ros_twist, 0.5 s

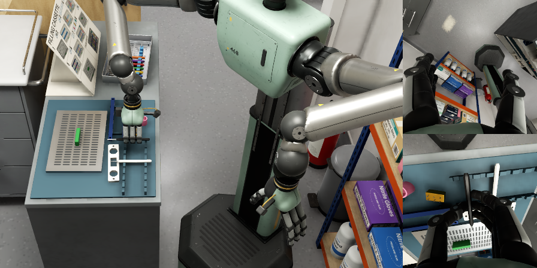R 385 -259 76, 8 9 -99, 63 77 12, 6, tips 0 -13 144, 23 10 146, 0 11 146, -23 11 146. L 421 398 351, 0 0 -100, 0 -100 0, 126, tips 0 76 145, 23 -74 147, 0 -74 147, -23 -74 147. Base. Camera 1143 795 1487, -50 -47 -73, -74 67 6

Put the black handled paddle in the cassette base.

right_twist: {linear: {x: -0.141, y: -0.190, z: -0.002}, angular: {x: 0.00, y: 0.00, z: -0.03}}
right_gripper: {position: 0.000}
right_thumb: {thumb_x: 0.000, thumb_y: 0.000, thumb_z: 0.000}
right_index: {index_x: 0.000, index_y: 0.000, index_z: 0.000}
right_middle: {middle_x: 0.000, middle_y: 0.000, middle_z: 0.000}
right_ring: {ring_x: 0.000, ring_y: 0.000, ring_z: 0.000}
left_twist: {linear: {x: 0.000, y: -0.001, z: 0.000}, angular: {x: 0.00, y: 0.00, z: 0.00}}
left_gripper: {position: 0.126}
left_thumb: {thumb_x: 0.000, thumb_y: 0.000, thumb_z: 0.000}
left_index: {index_x: 0.000, index_y: 0.000, index_z: 0.000}
left_middle: {middle_x: 0.000, middle_y: 0.000, middle_z: 0.000}
left_ring: {ring_x: 0.000, ring_y: 0.000, ring_z: 0.000}
cmd_vel: {linear: {x: 0.000, y: 0.000}, angular: {z: 0.000}}
